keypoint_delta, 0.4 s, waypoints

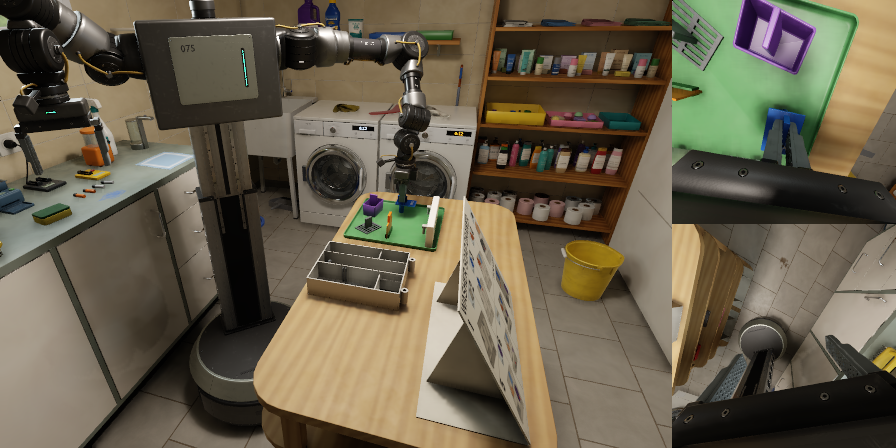R -535 262 747, 0 100 0, -92 0 -40, 110. L 228 596 1273, 0 100 0, 34 0 94, 7. Base. Camera 1488, -1 48 88, 100 2 0

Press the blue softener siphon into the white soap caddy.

R500500500 L495426492498500494503500507 B500500500
